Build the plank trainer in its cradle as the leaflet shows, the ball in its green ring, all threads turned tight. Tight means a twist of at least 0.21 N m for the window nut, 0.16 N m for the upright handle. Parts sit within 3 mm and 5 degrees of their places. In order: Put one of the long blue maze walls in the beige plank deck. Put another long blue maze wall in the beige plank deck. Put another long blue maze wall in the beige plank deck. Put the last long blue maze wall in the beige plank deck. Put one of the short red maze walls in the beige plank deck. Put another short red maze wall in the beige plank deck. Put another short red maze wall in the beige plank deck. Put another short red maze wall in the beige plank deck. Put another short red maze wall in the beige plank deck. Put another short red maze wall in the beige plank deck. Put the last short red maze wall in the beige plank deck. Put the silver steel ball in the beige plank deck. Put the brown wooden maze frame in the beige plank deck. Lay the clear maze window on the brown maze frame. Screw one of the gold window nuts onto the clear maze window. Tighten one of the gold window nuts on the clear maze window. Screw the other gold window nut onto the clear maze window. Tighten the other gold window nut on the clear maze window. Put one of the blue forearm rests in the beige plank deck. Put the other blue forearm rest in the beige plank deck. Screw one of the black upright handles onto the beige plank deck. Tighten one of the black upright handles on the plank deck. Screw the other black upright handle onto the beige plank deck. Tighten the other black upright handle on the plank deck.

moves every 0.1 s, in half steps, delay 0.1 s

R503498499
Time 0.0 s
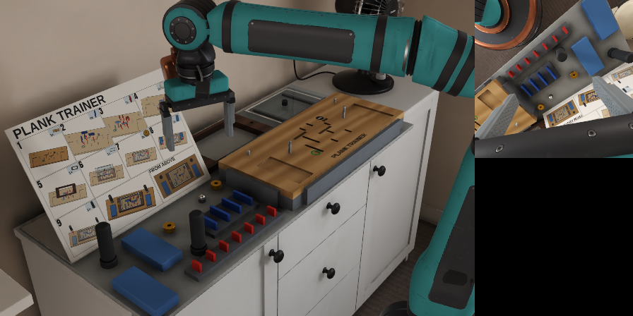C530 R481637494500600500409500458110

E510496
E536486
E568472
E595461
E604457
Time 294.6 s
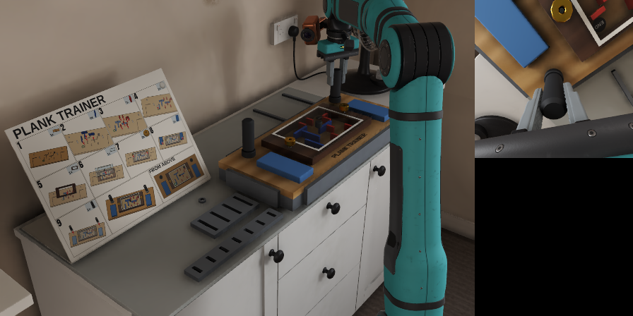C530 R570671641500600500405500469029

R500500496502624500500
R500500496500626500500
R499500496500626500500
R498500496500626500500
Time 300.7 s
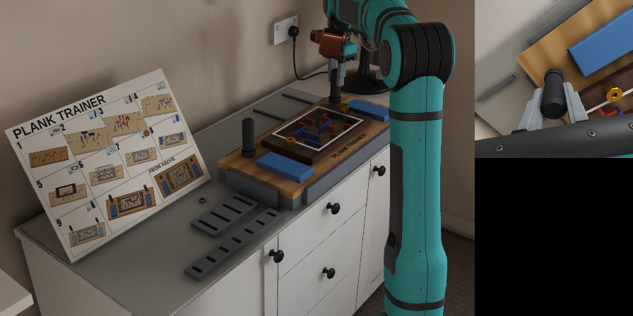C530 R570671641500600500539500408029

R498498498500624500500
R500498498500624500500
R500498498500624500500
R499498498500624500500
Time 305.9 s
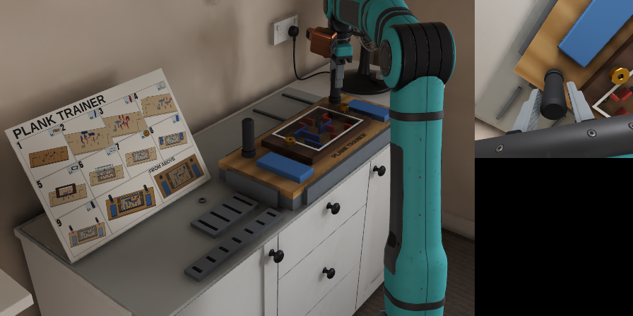C530 R570671641500600501526501403038

R499498497499376497500
R500498497500400500500
R500496497500440500500
hold
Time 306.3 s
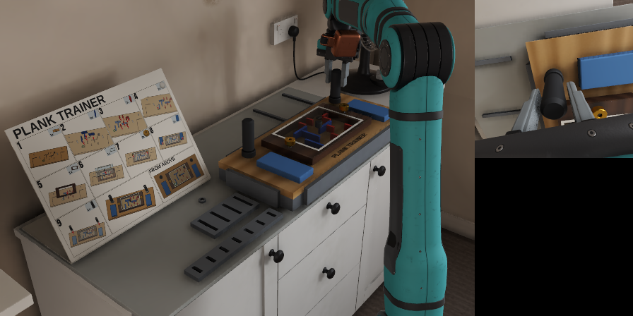C530 R570671641500600500585500447038

hold
hold
R499498498500502500462
hold
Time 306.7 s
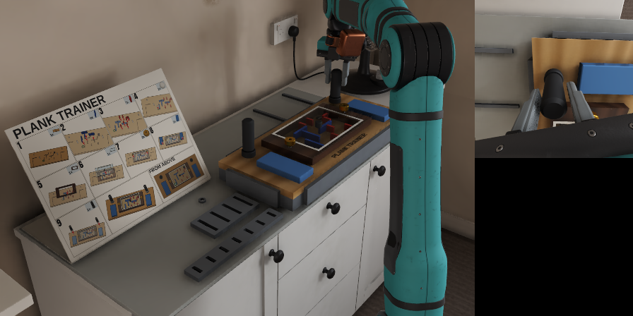C530 R570671641500600500590500456035

hold
hold
R498498496500506500500
R498498496500544500500
R498498496500584500500
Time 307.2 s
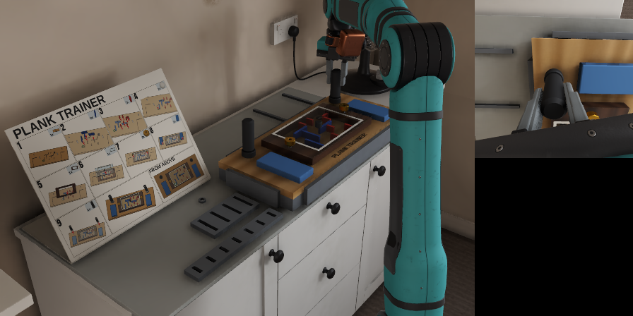C530 R570671641500600500588500453029

R499498498500614500500
R500498497500622500500
R500498497500624500500
R499498497500624500500
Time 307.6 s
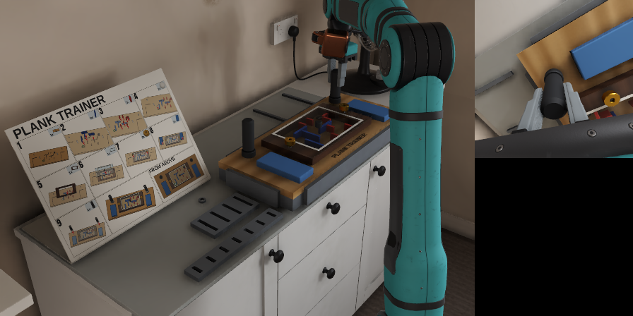C530 R570671641500600500547500412029

R499498498500624500500
R498498498500624500500
R500498498500624500500
R499498498500624500500
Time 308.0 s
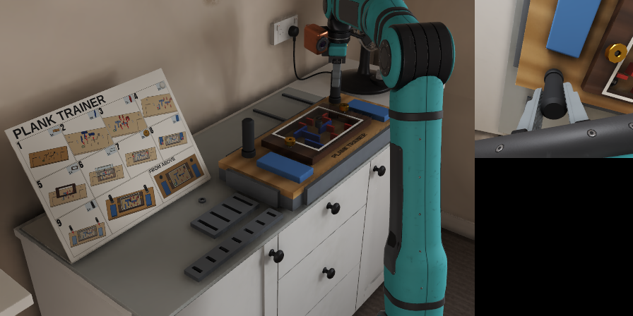C530 R570671641500600500471500404029

R499498498502626499500
R500498497500626500500
R500498497500624500500
R499498497500624500500
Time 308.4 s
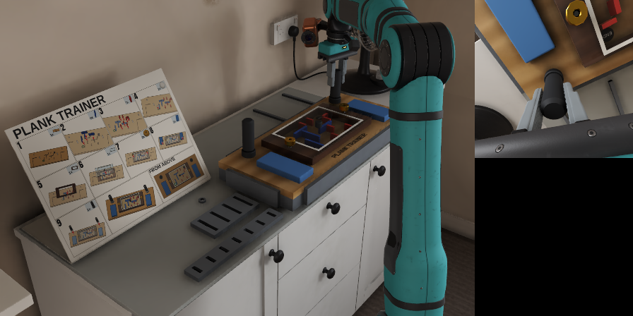C530 R570671641500600500412500453029

R499498498500624500500
R498498498500624500500
R500498498500624500500
R499498498500624500500
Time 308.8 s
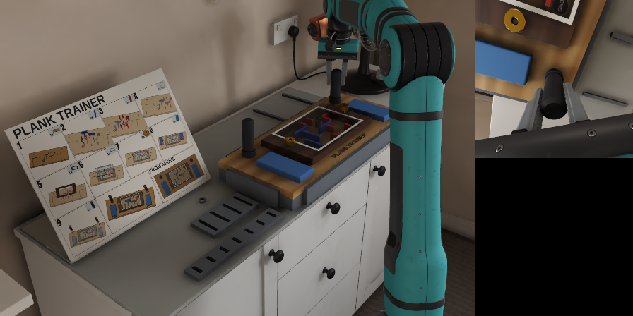C530 R570671641500600500407500537029

R499498498500624500500
R500498497500624500500
R500498497500624500500
R499498497500624500500
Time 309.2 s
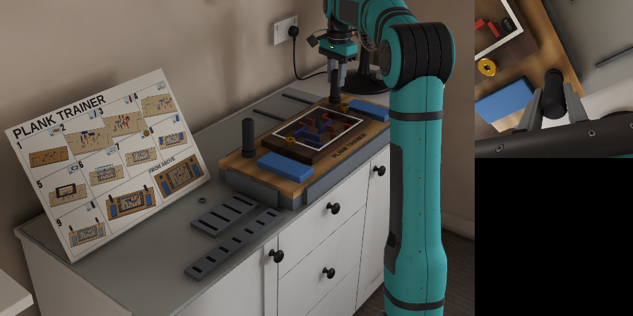C530 R570671641500600500452500588029

R499498497500624500500
R500498498500624500500
R500498498500624500500
R499498498500624500500
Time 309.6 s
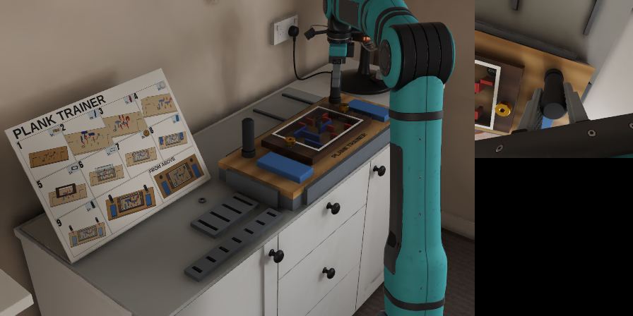C530 R570671641500600500527500596029

R499498498500626500500
R500498497500618500510
R500498497500582500509
hold
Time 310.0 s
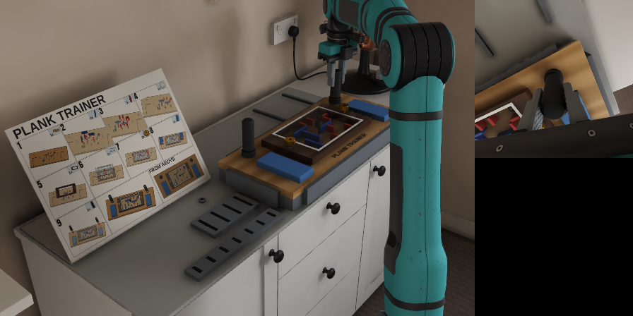C530 R570671641500600500587500549037

hold
R499496497500494500500
R499496497500456500500
R499496497500414500500
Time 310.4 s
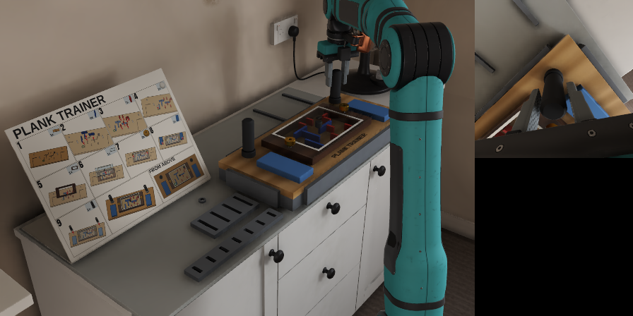C530 R570672641500600500594500534038

R499498497500386500500
R499498497500378500500
R500498497501376499500
R499496498502376499500
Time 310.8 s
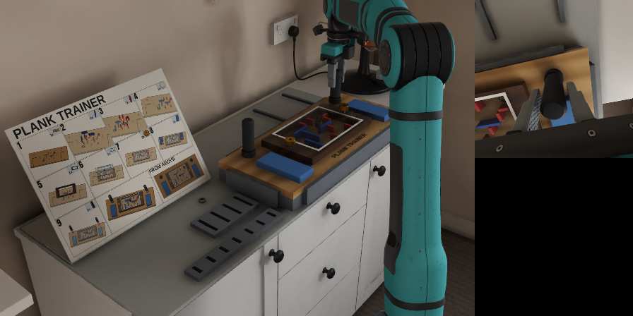C530 R570672641500600500558500582038

R498496496502376499500
R500496498500376500500
R500498498500376500500
R498498498500376500500
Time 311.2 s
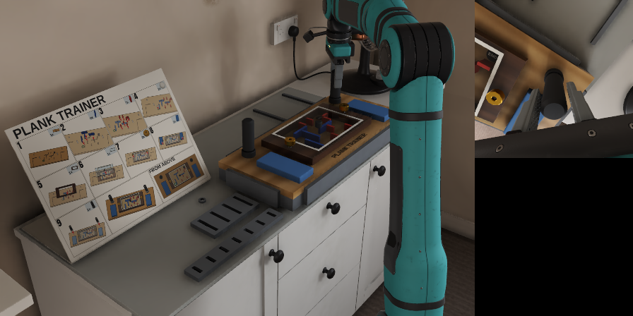C530 R570671641500600500483500599038

R499498497500376500500
R499496497502376501500
R500496497501376501500
R501496497500376500500
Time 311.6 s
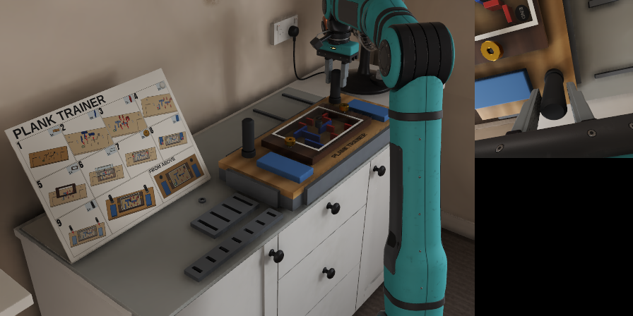C530 R570672641501600500418500558038

R498496496500376500500
R498498498500376500500
R498498498500376500500
R500498498498376500500
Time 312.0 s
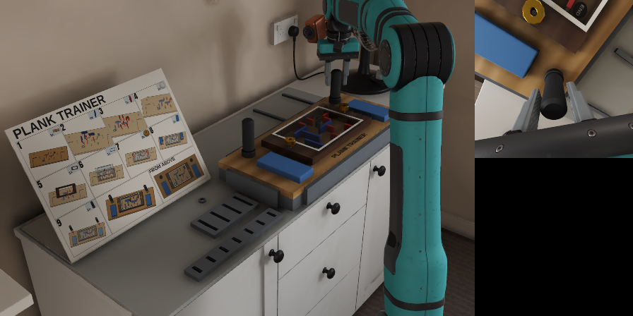C530 R570672641500600501403501474038

R499496497498376499500
R499496497499376502500
R500496497499376501500
R500498497500376500500
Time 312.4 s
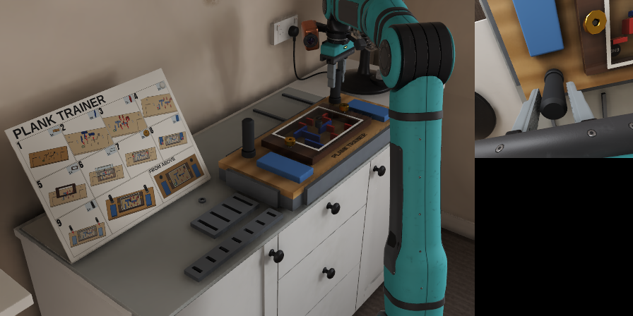C530 R570671641500600500450500414038

R499498498500376500500
R498498499500376500500
R498496498500376498500
R498498498500376498500
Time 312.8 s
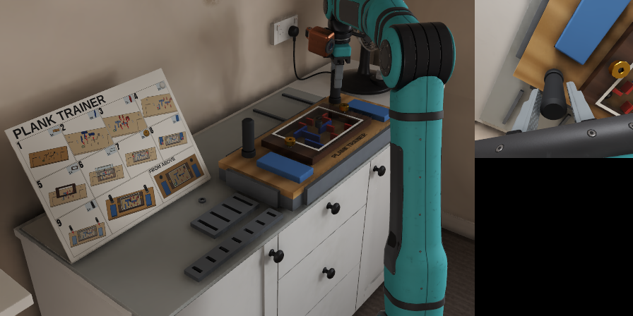C530 R570672641500600501525501403038

R499496497499376497500
R499496497498384499500
R500498497499420499500
R500498497500460500500
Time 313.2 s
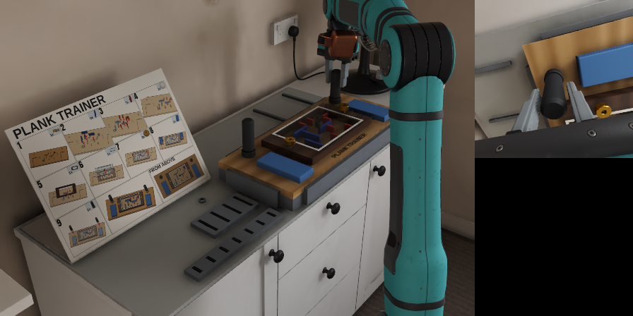C530 R570671641500600500580500440038

hold
hold
hold
R498496496500502500462
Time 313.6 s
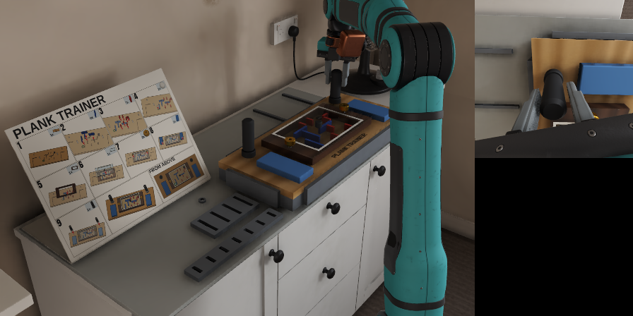C530 R570672641500600500590500455038

hold
hold
hold
R499496498500506500500
R499496498500542500500
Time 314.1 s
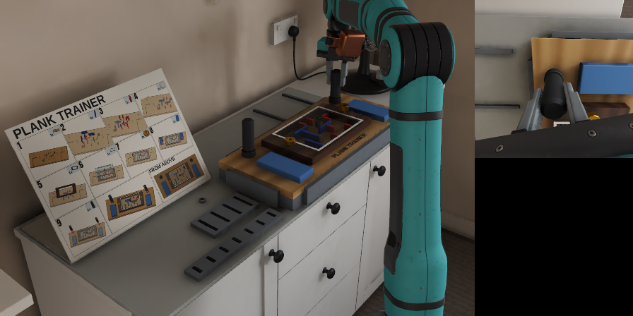C530 R570672641500600500589500455029

R499498498500584500500
R499498498500614500500
R499498498500624500500
R500498497500624500500
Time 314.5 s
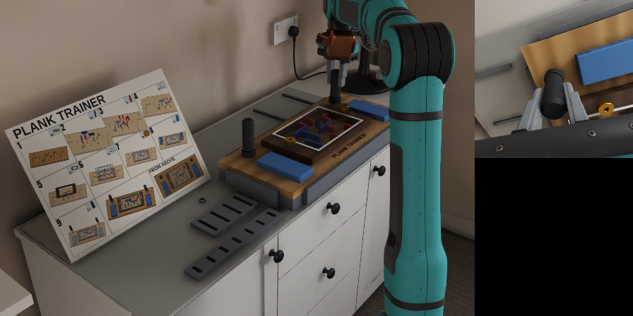C530 R570672641500600500563500422029

R499498497500624500500
R499498498500624500500
R498498498500624500500
R500498498500624500500
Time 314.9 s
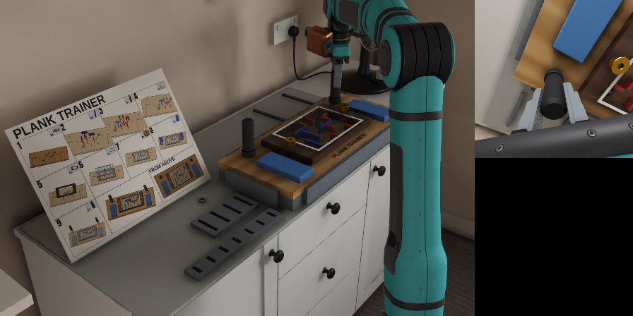C530 R570672641500600500490500400029

R499498498500624500500
R499498498500624500500
R500498497500624500500
R500498497500624500500
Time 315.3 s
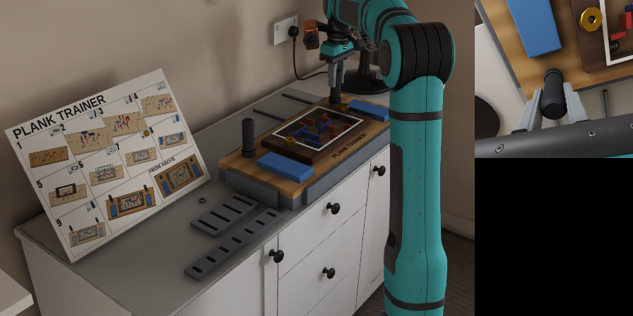C530 R570672641500600500417500444029

R499496497500624500500
R499496497500624500500
R498498498500624500500
R498498498500624500500
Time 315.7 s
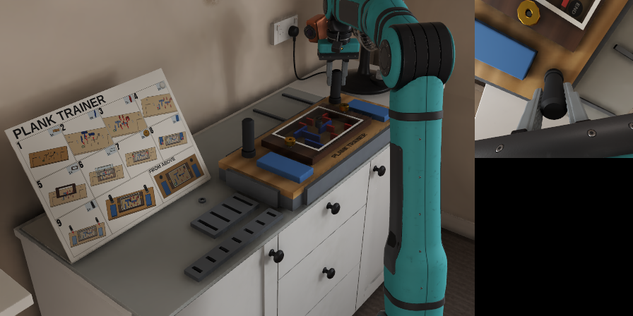C530 R570672641500600500402500519029

R499498496500624500500
R499498498500626500500
R499498498500626500500
R500498497500624500500
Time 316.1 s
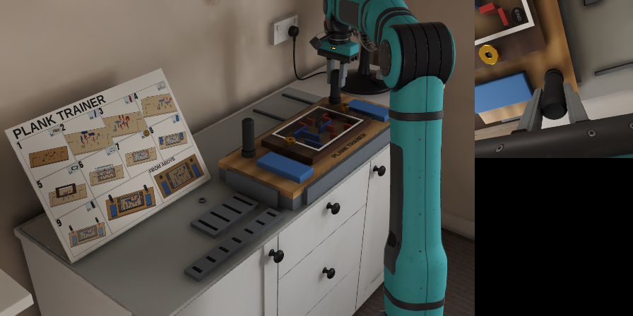C530 R570672641500600500436500577029

R499498497500624500500
R499498497500624500500
R498498498500624500500
R500498498500624500500
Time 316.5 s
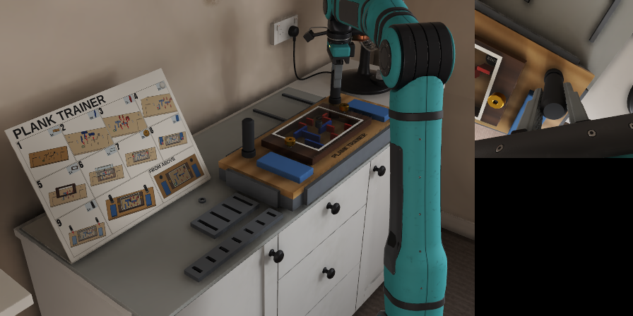C530 R570672641500600500509500600029

R499498498500624500500
R499498498500624500500
R499498498500618500510
R500496497500582500509
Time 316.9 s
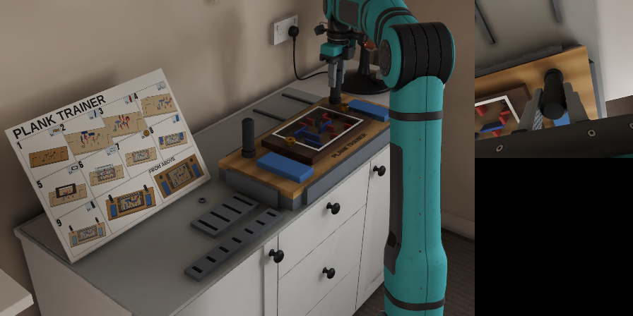C530 R570672641500600500576500565029

R499496497
hold
R499498497500492500500
R499498497500456500500
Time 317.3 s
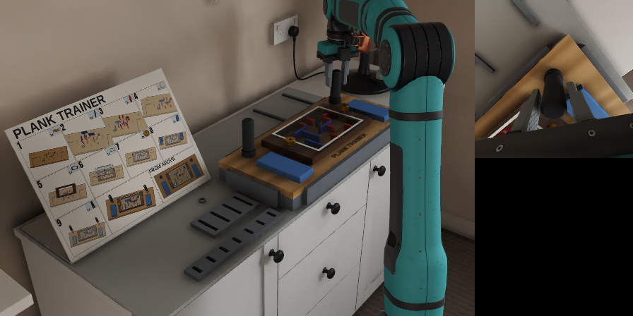C530 R570672641500600500594500533038

R499498497500416500500
R499496497500386500500
R499496497500376500500
R500496497501376499500
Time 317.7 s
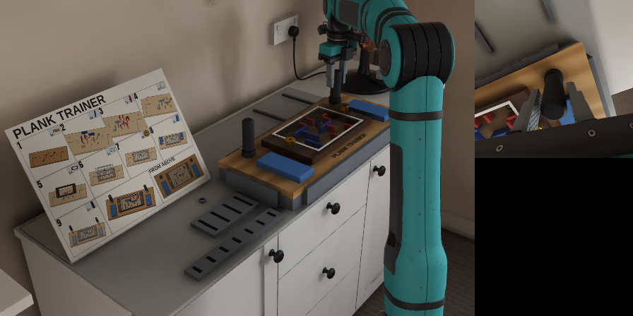C530 R570672641500600500565500576038

R499498498502376499500
R498498496502376499500
R500498498500376500500
R500496498500376500500
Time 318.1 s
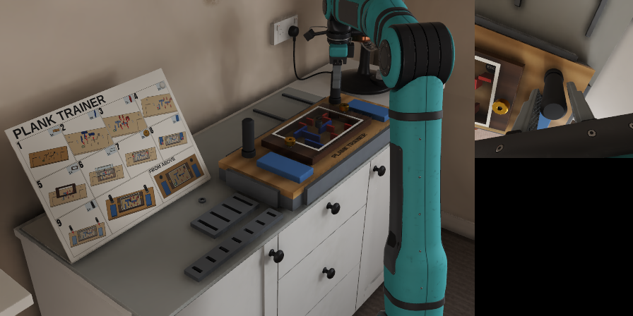C530 R570672641500600500493500600038

R498496498500376500500
R499496497500376500500
R499496497502376501500
R500498497501376501500
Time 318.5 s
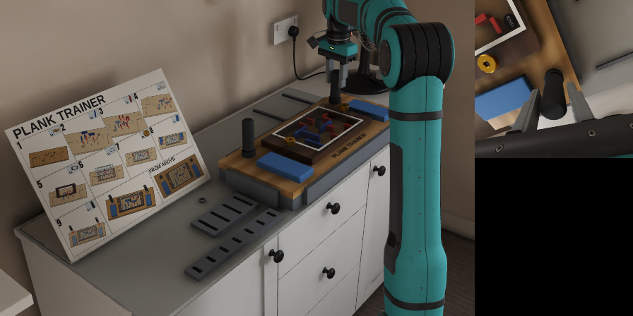C530 R570672641501600500431501573038

R501498497500376500500
R498498496500376500500
R498496498498376500500
R498496498498376500500
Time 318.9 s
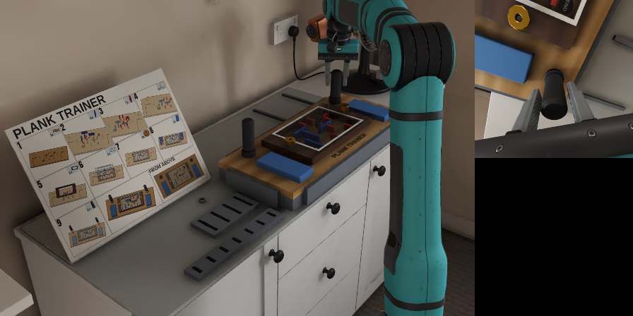C530 R570672641501600501400501503038

R500496498500376500500
R499498497500376500500
R499496497500376500500
R499498499499376501500
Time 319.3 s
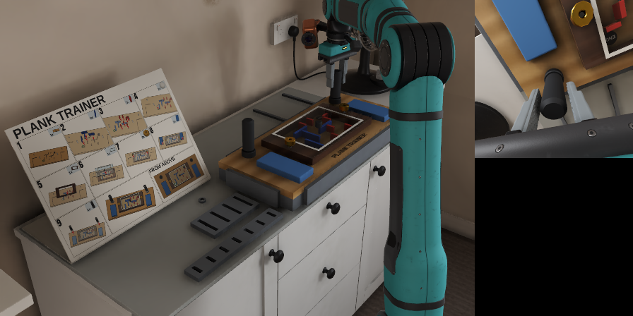C530 R570672641500600501434501425038

R499498498498376501500
R501498497500376500500
R499496496500376498500
R500496496500376498500
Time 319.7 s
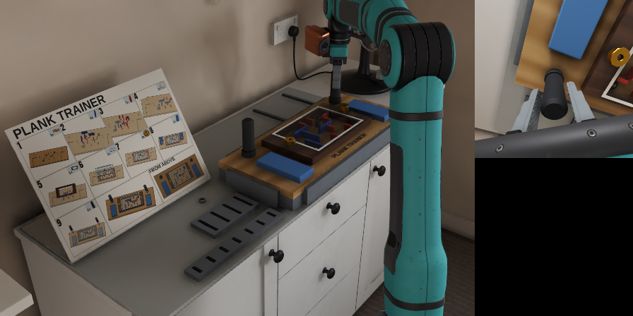C530 R570672641500600501506501400038

R498498498498376498500
R499498497500376500500
R499496497500384500500
R500496497500420500500
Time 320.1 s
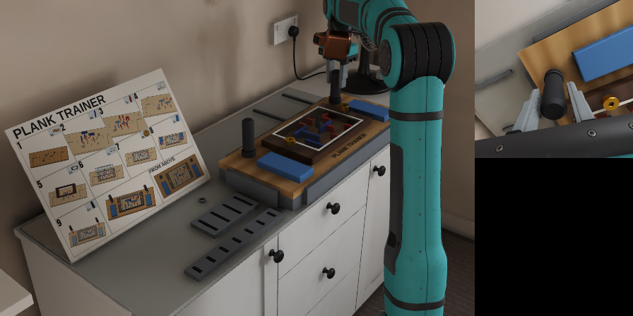C530 R570672641500600500568500427038

hold
R499498498499490498500
hold
hold
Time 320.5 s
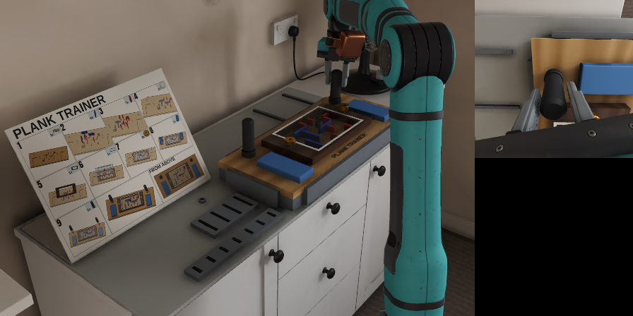C530 R570672641500600500589500455038

R499496498500502500462
hold
hold
R498498496
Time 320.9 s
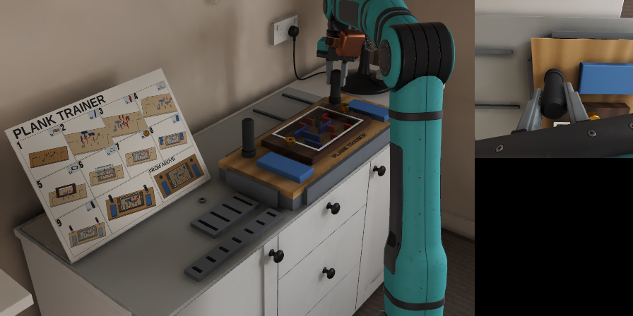C530 R570672641500600500589500455029

R498498496502506499500
R498498496502542499500
R499498498500582500500
R499498498500610500500
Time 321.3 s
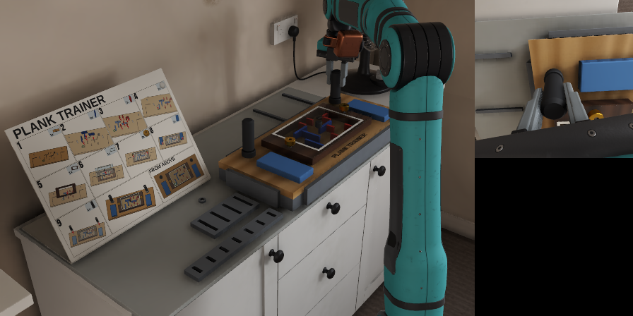C530 R570672641500600500582500442029

R499498498500618500500
R500498497502620501500
R499498497502620501500
R499498497502620501500
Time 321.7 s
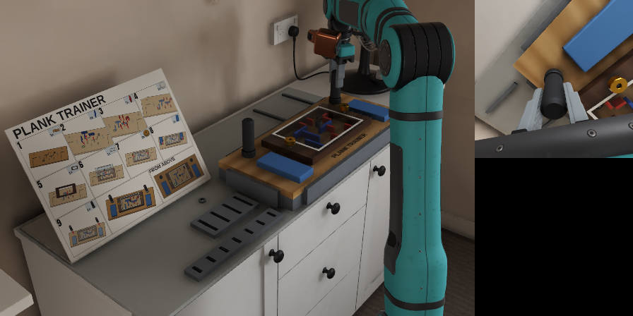C530 R570672641500600500522500402029

R498498498500618500500
R498498498502620500500
R500498498502620500500
R499498498502620499500
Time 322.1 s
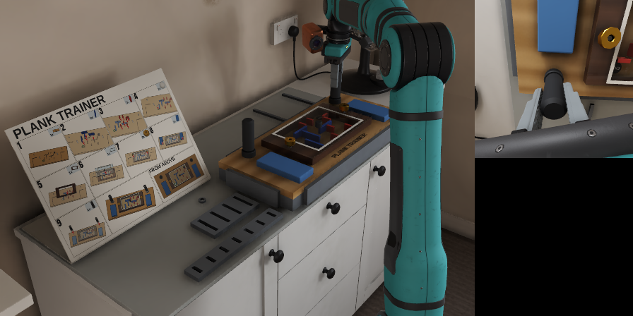C530 R570672641500600500449500414029

R499498498502618499500
R499498499501620499500
R499498497500620500500
R499498497500620500500
